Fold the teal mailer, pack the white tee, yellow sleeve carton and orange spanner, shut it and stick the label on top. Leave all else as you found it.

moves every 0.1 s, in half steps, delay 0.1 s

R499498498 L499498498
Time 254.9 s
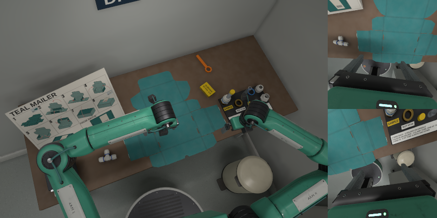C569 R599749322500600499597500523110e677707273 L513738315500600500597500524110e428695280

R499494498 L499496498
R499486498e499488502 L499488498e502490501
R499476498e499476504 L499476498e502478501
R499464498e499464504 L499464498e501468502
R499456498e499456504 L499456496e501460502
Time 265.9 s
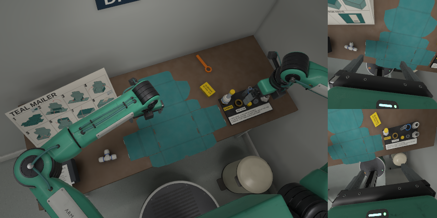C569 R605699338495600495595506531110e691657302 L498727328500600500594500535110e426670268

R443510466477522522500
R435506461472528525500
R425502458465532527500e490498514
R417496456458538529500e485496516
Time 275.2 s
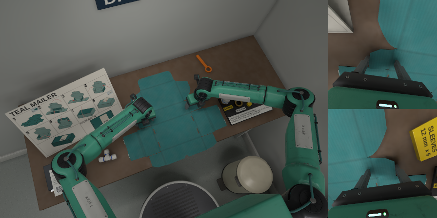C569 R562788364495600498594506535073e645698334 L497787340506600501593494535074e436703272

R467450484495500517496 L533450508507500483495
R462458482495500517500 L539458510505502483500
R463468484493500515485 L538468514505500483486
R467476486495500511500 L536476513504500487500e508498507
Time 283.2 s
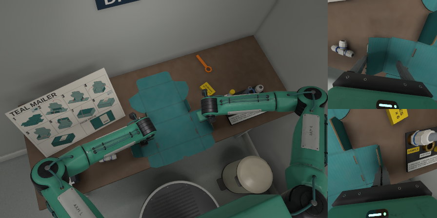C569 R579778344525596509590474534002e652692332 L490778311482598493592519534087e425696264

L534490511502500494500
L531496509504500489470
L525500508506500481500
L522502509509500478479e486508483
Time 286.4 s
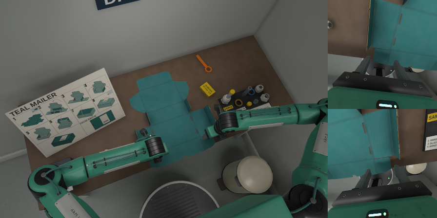C569 R579777319495600499594505534070e670693322 L510776294505600501593495535070e422700259

R502574492e484530504 L500574492
R499544496500500500500 L501544496
R487516494 L511516504
R476504489 L521504506
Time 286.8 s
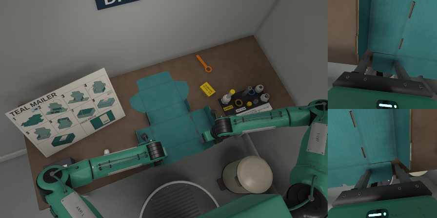C569 R580789318497600499594504535073e667699322 L510789293503600501594496535073e425708259

R476500489 L521500506
R483494493 L511494504
R485482493 L512484502
R484468491 L514470502
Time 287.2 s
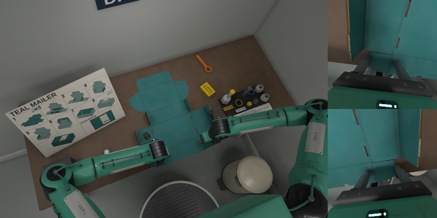C569 R578789318498600499594502534075e664701323 L512788294502600501593497535075e427709261

R480460490499500504497 L520460504501502496497
R480462490 L520460504
R495484496 L504482499
R513512504 L484512491e481500480
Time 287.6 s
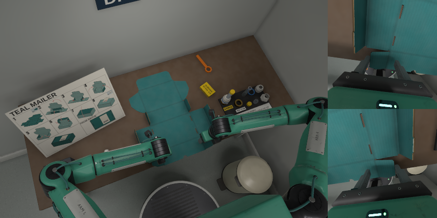C569 R576782317499600499594502534073e664698324 L514781294502600500594498535073e428706263

R517534505 L480534490e484510476
R510538501 L490538493e495518484
R497524497499500502500 L504526499501500498500e505516497
R485502493499500504500 L513504504501500496500e507506504
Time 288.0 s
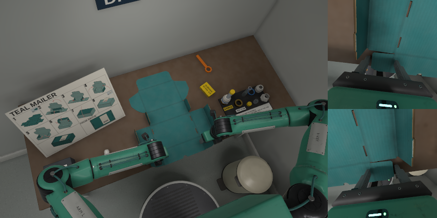C569 R579789318496600498594504535072e666700322 L511788293504600501594496535072e425708259

R481478492498500508500 L517478505502500492500e498494501
R482462490496500513500 L517462505506500487500e489488495
R474452488495500515500 L525452508507500485500
R467452484495500517495 L531452509507500483495
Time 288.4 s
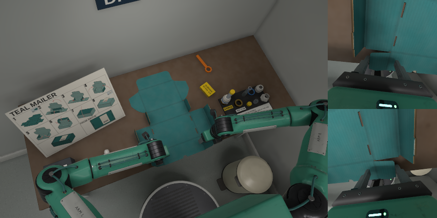C569 R577785317491600497594509534073e667699322 L513784294509600503593491535073e425707259

R461458484495498517500 L538458512505500483500
R463466484495500517483 L538468512505500483486
R467474486496500511500e491494508 L534476511504500487500
R471486487498500508484 L531486507505500491484
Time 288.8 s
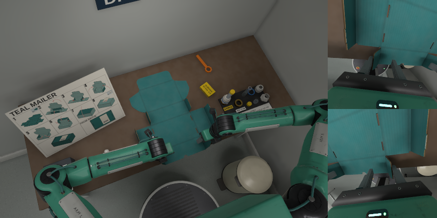C569 R569777315481598493592520534055e668697322 L520776297519598506592480535055e425706259

R471496487497500510500 L527496508505500491500
R472504487494500513485 L525506508505500489485
R476514489493500515500 L523514507507500485500
R476520489495500517500 L524520505505500483500
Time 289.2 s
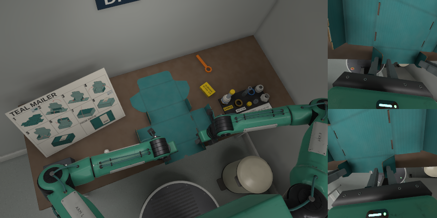C569 R564777312474596490590528533024e666698323 L526776299526596509590473534024e426708260

R474526488494500519500 L523528507506500481500
R472532489494500519500 L525534508508500481500
R476536490496500513500 L521536506506500487500e507528490
R483532493498500508500 L515532505502500492500e509518499
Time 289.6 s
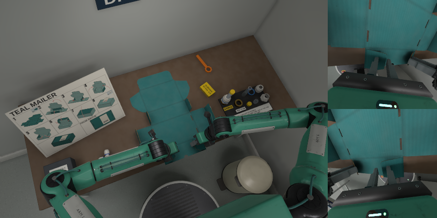C569 R558783311462592486586540532024e667703321 L531782301538592514586460532024e426715256

R491520495 L508520500501500496500
hold
hold
R508490500513506498500 L491474495498500506500
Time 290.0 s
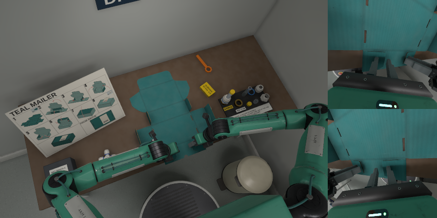C569 R557786310461591486585542532024e666705321 L532785301539591514585458532024e427717256

R521474506529510494503 L478444491495500511505
R529466507536512492500 L468424488493500517500
R532468506538512493500 L465426485494502519503
R530478505538510493500 L471444493497508518500e495446522
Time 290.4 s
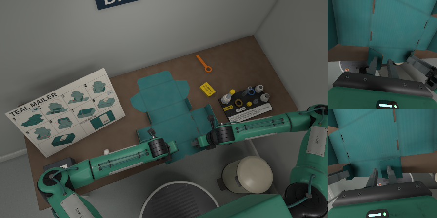C569 R562781312464593506589532533027e669705319 L528774300531594511588467533032e425711258

R532486506538510493505 L479468502500516515500
R532492504538508493500 L487486509503524511500
R532494504538508493497e499518491 L491494510503526511504
R522504505537506495500 L491494510505526510500
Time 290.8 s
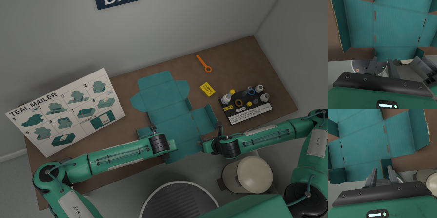C569 R568779313470590533592518535032e672707316 L524768300523597508595476521036e425702262

R510514507537504497497 L491494510505526510500
R506520508536504498500 L491496510505528510500
R504520507536502498500 L491496510505528510504
R506520508536502498500 L490494512505526510500
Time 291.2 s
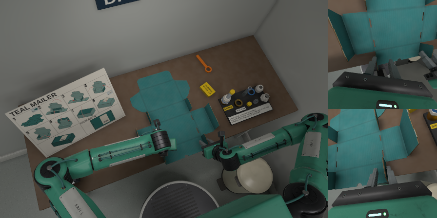C569 R571782315473579556593507535026e670714314 L522767303517598508598483502040e427698265

R504518507534502500474 L490494512503526509500
R503512503521502500500 L491496510503526509500e508476515
R500502500506502500500 L491494510505526510504
R499500502487500494500e495484515 L491494510505526510500
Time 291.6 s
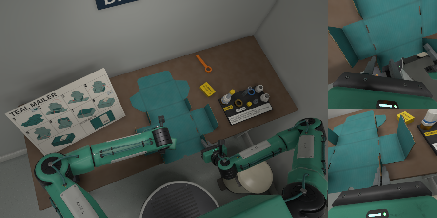C569 R572784316474567570594500535002e668721311 L520767305512599508598490483044e428694268

R498498506470500489500 L490496512505526510500
R498492508462500486500 L490496512505528510500
R498492508461500484500 L490494512505528510504
R498494506463498484500 L492494512503526509500
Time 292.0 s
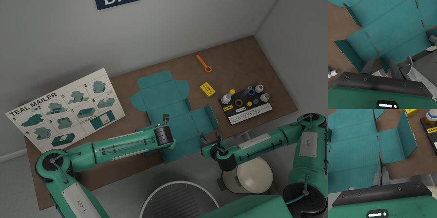C569 R571783317480581555594500535002e667716315 L518766308506599510593498463048e430691270

R496494505462500486500e487462528 L493494510503526509500
R496494505460500486500 L491494510505526510500
R496494507460500486500 L489494509505526510504
R496496507460500486500 L491494510505526510500
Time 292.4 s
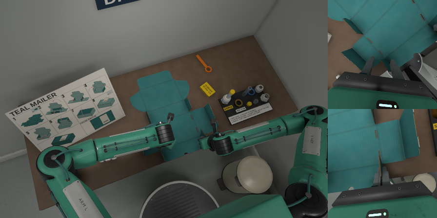C569 R571782319488594532594500535002e665709320 L516765311501599512584506447052e431687272

R496496507460500486500 L491494510505526510500
R496498507461500484500 L490494512505526510500
R496498507461500484500 L490494512505526510504
R496498507460500486500 L493494510503526509500
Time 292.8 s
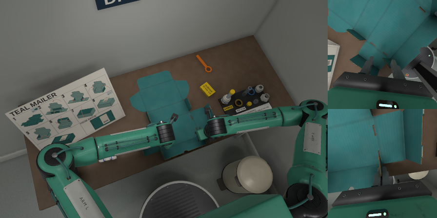C569 R570781321498600505594500535002e661705324 L514764313497599516572513432056e432684273

R493500508460500486500 L493496510503528509500e508478509
R495500509462498486500 L490496512505528510500e505480506
R495502509462498486500 L490494512505526510504e505484506
R495502509462500486500e457506518 L489494509505526510500e503486505
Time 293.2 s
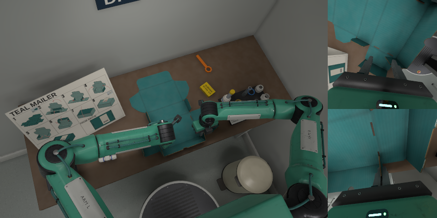C569 R569781323508597477594500535002e654704328 L513763316493598520556520420060e433680275

R493504508462500486500 L491494510505526510500
R494504506464500487500 L491494510505526510500
R496506505462498486500 L491498508503524509500
R496506507462498486500 L494506505503516505500
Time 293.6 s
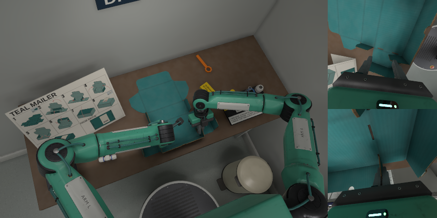C569 R568781325518586452594500534002e646706331 L511763318490596525538526412060e434677275

R496506507464500487500 L498516501502506501503
R497504503478500491500 L501522498
L501522498
L501524496
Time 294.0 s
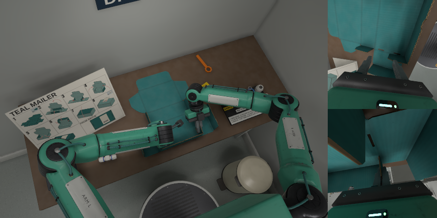C569 R567782327524573436594500535002e636710332 L510766319490596526534528410063e434678275

L499522496
L499514498
hold
L499508498
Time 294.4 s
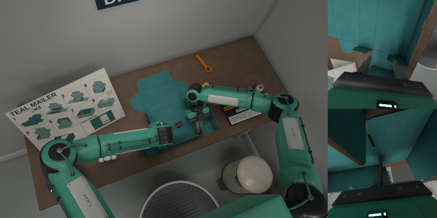C569 R568782327524573436594499535002e636710332 L510769319490596526534527410063e435681276

hold
R501500498501500502528
R500498500
R498496508503500503536
R488492532513500506500
R477488556524498510540
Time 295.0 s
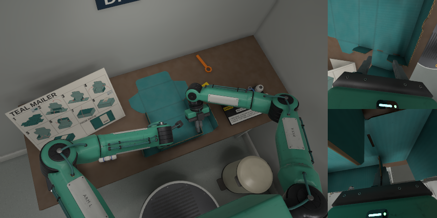C569 R567782328524574437594499535002e636710332 L510769319491596525534527410063e435681276

R471486573526498510500
R468490578519498508500e464480514
R467496582509500505500e445486515
R465500581504500501492
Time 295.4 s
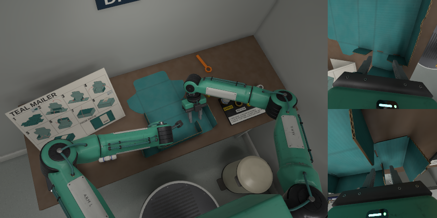C569 R561780344520583448593500536042e632706335 L510769319490596526534527410062e435681276

R469508574500500500500
R471512568496500499490
R475518561494500498500
R477518554494500498500
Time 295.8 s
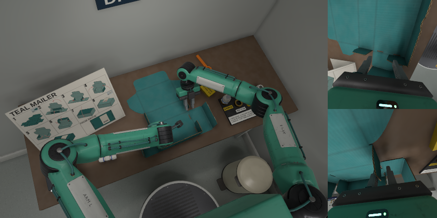C569 R555782360520582447594500535024e617706336 L510769319490596526534527410062e435681276

R486512531
hold
R503500497501498498500
R503498497501498498476
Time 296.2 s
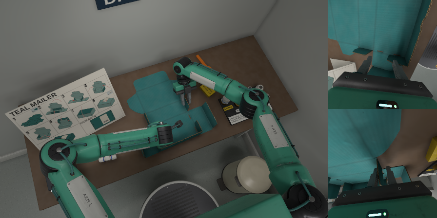C569 R553784366521581445594500535024e606708336 L510769319490596526534527410062e435681276

R499498498500500500500
hold
hold
R502498501504502501500
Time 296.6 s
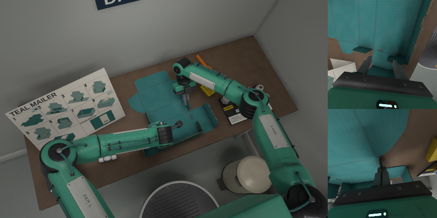C569 R553784365522581445593500537002e605708336 L510769319490596526534527410062e435681276

R502492499515504505500
R503486497531506509500e572474512
R504482493540506514500e591472509
R506480494539504516500e587476504
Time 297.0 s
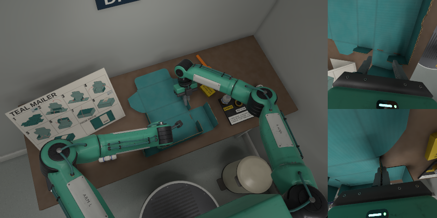C569 R553783364517590460593499537002e617704337 L510769319490596526534527410062e435681275

R504482493539504516500e580480497
R503482490539504516500e575480494
R504484489541504517500e572484491
R505486489540504519500e566486489
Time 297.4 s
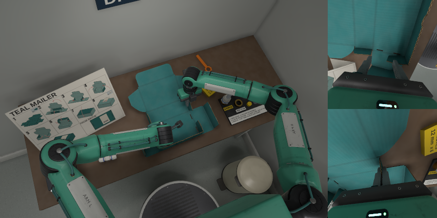C569 R554780362509598481593499537002e629701337 L510769319490596526534527410062e435681275

R506488487538504518500
R506490487538504518500
R506492487538504518500
R505492485536502517500
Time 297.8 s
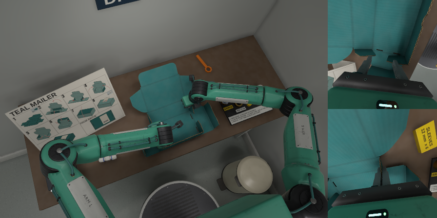C569 R555778359498600509593499536002e642698334 L510769319490596526534527410062e435681276

R505492485536502517500
R505494483537502516500
R505494483538502518500
R505496483536500517500
